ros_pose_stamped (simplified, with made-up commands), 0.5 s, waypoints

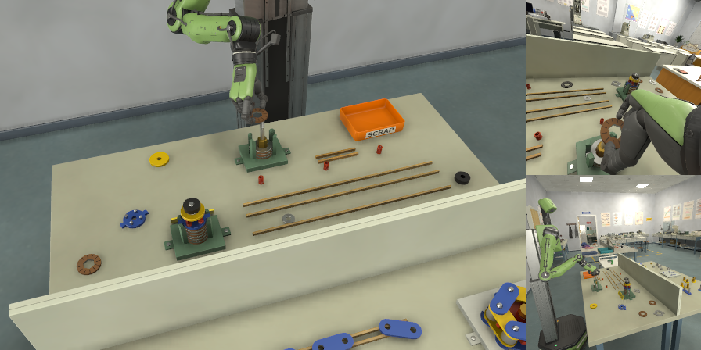R 376 -254 944, 24 25 -94, 70 -71 -1, 30, tips 16 16 108, 16 78 108, 7 44 64, -10 43 57. Base. Camera 1289 -627 1749, -64 27 -72, 40 92 -1
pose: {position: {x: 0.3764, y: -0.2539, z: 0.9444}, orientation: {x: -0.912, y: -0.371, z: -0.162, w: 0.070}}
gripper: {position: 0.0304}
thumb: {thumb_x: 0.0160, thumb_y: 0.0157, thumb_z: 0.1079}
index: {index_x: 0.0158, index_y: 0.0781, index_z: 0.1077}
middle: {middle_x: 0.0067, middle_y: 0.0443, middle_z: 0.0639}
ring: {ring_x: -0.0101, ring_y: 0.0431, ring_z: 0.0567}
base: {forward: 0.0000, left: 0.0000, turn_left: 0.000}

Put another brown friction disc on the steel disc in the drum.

pose: {position: {x: 0.3849, y: -0.2445, z: 0.8932}, orientation: {x: -0.894, y: -0.410, z: -0.160, w: 0.079}}
gripper: {position: 0.0150}
thumb: {thumb_x: 0.0159, thumb_y: 0.0197, thumb_z: 0.1074}
index: {index_x: 0.0159, index_y: 0.0732, index_z: 0.1066}
middle: {middle_x: 0.0067, middle_y: 0.0443, middle_z: 0.0646}
ring: {ring_x: -0.0101, ring_y: 0.0432, ring_z: 0.0567}
